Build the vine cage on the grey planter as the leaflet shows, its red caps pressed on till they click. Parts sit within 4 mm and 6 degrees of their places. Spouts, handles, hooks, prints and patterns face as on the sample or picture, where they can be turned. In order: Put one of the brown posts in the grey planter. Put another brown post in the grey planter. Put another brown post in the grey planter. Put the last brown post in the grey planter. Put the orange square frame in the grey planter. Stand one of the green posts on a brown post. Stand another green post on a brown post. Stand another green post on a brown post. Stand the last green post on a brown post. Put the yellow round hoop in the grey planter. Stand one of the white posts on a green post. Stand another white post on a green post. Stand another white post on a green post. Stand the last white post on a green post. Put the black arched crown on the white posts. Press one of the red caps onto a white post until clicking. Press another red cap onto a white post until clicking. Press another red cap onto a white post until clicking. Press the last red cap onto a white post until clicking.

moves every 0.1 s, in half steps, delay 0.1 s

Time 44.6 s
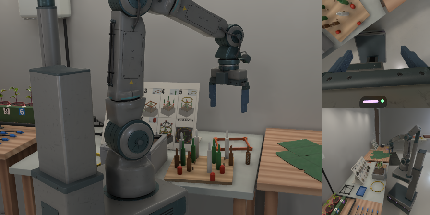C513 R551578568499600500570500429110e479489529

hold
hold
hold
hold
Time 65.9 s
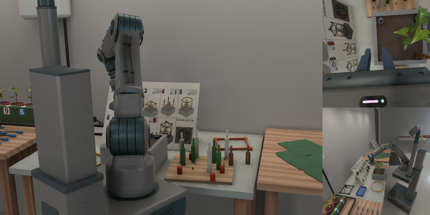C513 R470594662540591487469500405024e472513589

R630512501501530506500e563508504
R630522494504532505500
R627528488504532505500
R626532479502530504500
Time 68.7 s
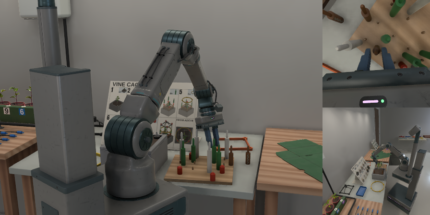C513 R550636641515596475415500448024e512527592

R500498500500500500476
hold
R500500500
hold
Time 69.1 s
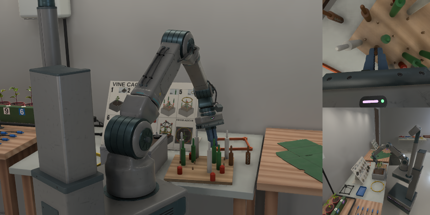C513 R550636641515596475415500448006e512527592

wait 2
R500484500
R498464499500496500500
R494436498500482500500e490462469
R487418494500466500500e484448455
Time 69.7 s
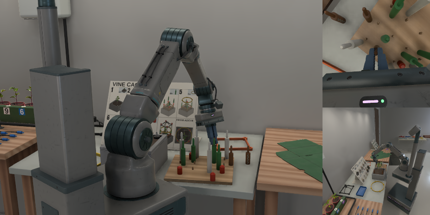C513 R550633641516596475415500447006e512525590

R482418490500452500500e478442451
R473432489500444500500e473444450
R466446489498440499500e472448449
R461450486498440499500
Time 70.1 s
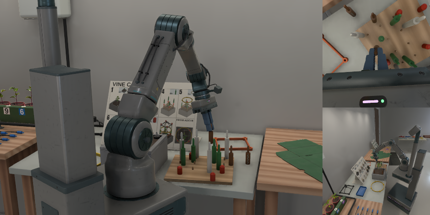C513 R545616639523596482439500420006e508514581

R456454482500440500500
R452458482500440500500
R450464481500440500500
R448468481500440500500
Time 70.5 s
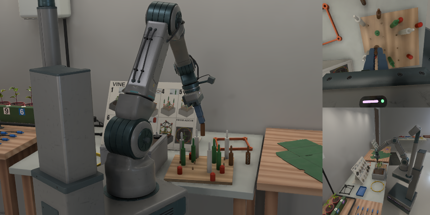C513 R536607636529596494478500402006e501504570

R446472480500440500500
R443474478500440500500
R441478477497440501500
R441480477497438501500
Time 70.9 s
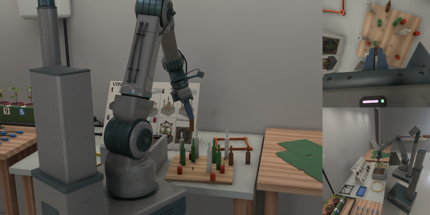C513 R525602632529595506521500402006e494497558

R440482478500438500500
R438484477500440500500
R438486474500440500500
R436490476499440502500
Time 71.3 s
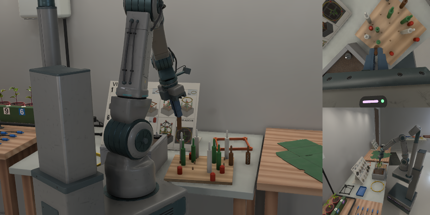C513 R514599628525595517555500417006e487492547

R438490474500440500500
R438492474500438500500
R436494473500438500500
R433498474500440500500
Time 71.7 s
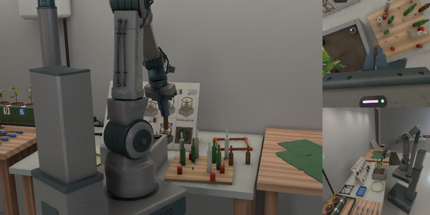C513 R500596622514595526588500452006e478490537

R427500469498442499500
R423504467498448499500
R437510472499466502500
R458514481499484502500
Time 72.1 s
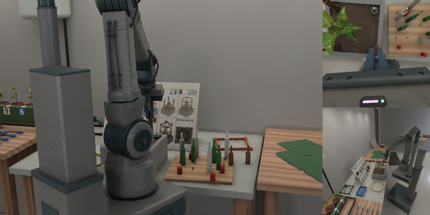C513 R485597616504595529599499488006e470489530

R480510491
R493504495
hold
hold
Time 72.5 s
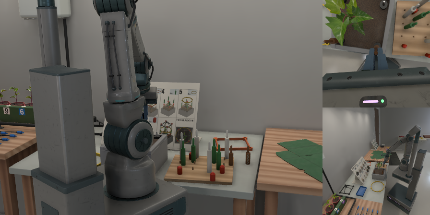C513 R481598614503596529600500491006e468489528

hold
R500514500
R501528498
R501538498
R501538498
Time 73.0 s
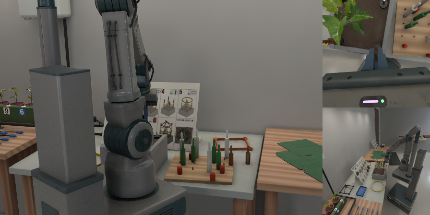C513 R481601614503596529600500491006e470489530

R500538500
R500538500
R500534500
R500530500
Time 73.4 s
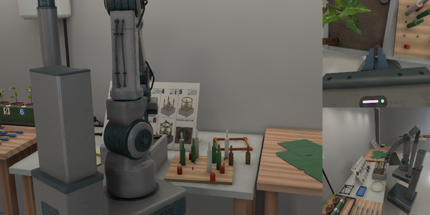C513 R481609614503596529600500491006e475489536

R501528503
R501522503
R500510500
R501502498
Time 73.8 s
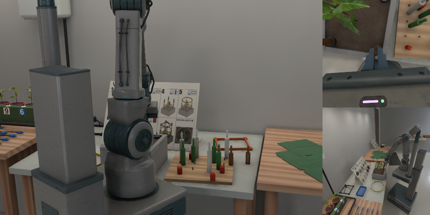C513 R481612614503596529600500491006e478490539

R501500498
hold
hold
R499500497500500500518
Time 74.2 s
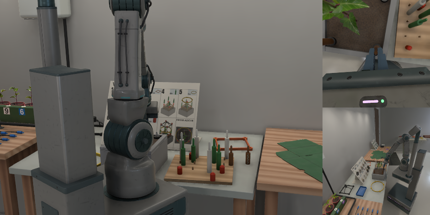C513 R481612614503596529600500491006e477490538

hold
hold
hold
R502496501
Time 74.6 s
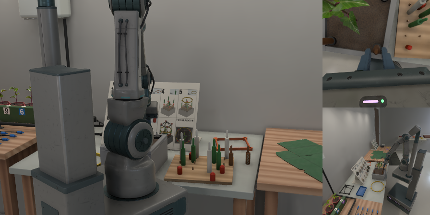C513 R481612614503596529600500491024e477490538

R502482501
R502464501
R510442500500498500500
R529432500500496500500
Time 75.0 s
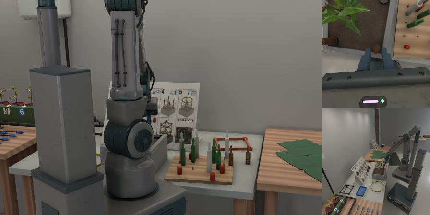C513 R481607614503596529600500491024e474489535

R569454506503490499500
R609488511506484499500
R632518515507480500500
R635532515507478500500
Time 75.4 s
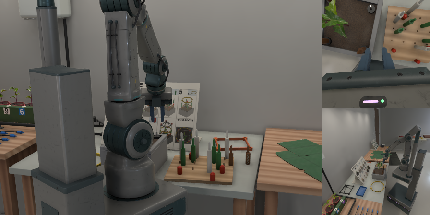C513 R497600616500595532600500500024e472489531

R634540516507478500500
R634542516507478500500e612522550
R633544518507478500500
R631546517508478498500
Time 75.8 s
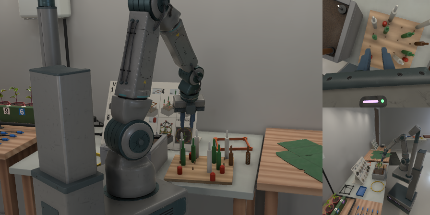C513 R521607618494593536599501513024e491492542

R626548521507478500500
R623550521509480501500
R619550521507482500500
R609548518504486501500
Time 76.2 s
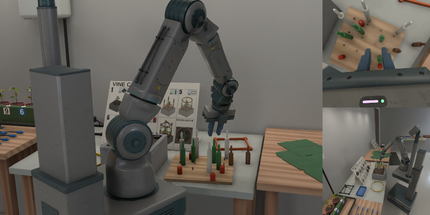C513 R550618622487591540596501530024e517502547

R578540514503492499500
R546530510
R518514505
hold
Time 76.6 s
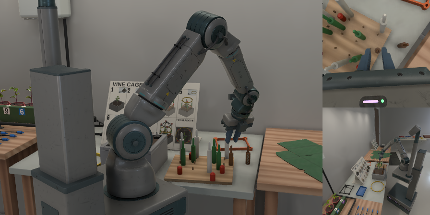C513 R564625625485590541594500535024e532512550

hold
hold
R497512501
R496524499
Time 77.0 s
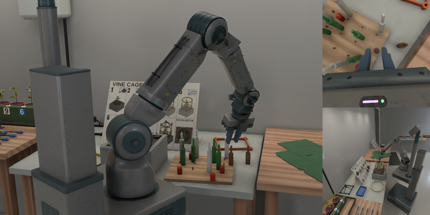C513 R564625625485590541594500534024e532513550

R496536499500498500500
R498536499
R498534499
R498528499
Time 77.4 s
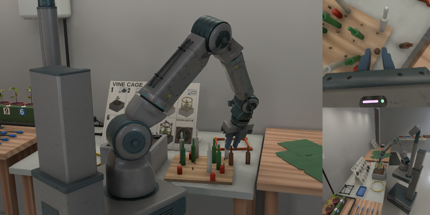C513 R564632625485590540594500535024e535516551

R500518500
R500508500
R500502500
hold
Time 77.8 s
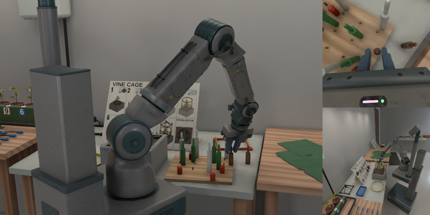C513 R564636625485590540594500535024e538518552

R500500500500500500476
hold
hold
hold
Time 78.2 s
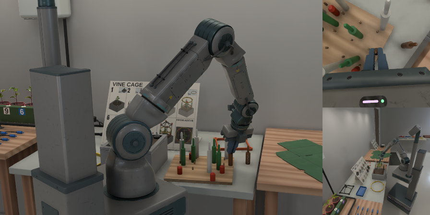C513 R564636625485590540594500535006e538518552

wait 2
R500486500
R497468501
R484440499500494500500
R465422498500488500500
R438414499500478500500
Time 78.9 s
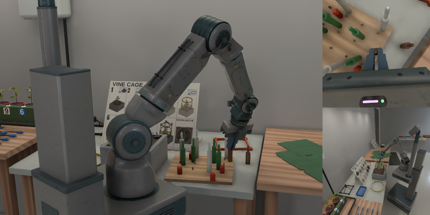C513 R563630625484590540593500537006e534515551

R414418502500468500500
R395428508500462500500
R389436514500460500500
R384446520499462502500
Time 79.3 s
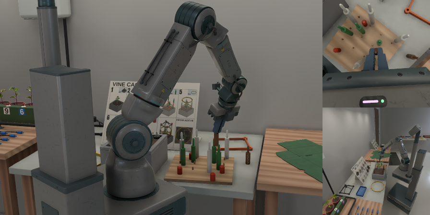C513 R547613626477590537584499554006e522505547

R383454526499462502500
R380460534499462502500
R384464539500462500500
R386468546502462501500
